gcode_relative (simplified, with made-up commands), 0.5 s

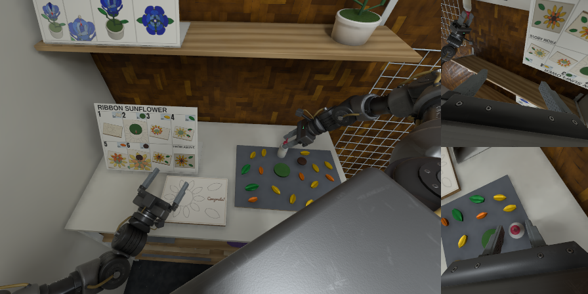R 465 -567 109, 41 40 -82, 70 -72 0, 46. L 487 -52 191, 55 -82 14, 83 56 0, 110. Base. Head -29 51. Camera 116 -38 774, 55 -31 -78, -49 -87 0

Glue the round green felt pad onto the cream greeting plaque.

T1 G91 G1 X0.0 Y0.0 Z0.0 A0.0 B0.0 C0.0 S10.7
